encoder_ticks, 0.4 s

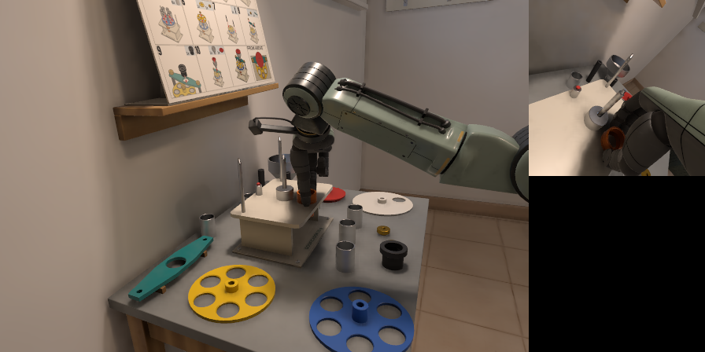R joints 17 13 100 -37 -99 62, 533 -262 114, -2 -1 -100, 0 -100 1, 35, tips 20 29 148, 31 83 150, 8 83 150, -14 51 67. Torso joints 657. Camera 500 439 397, 17 -93 -32, -99 -15 -6
2245,2199,3181,1632,921,2752,35,20,29,148,31,83,150,8,83,150,-14,51,67,657

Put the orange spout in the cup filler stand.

2244,2198,3182,1631,922,2754,39,20,27,149,31,85,150,8,85,150,-14,51,67,657
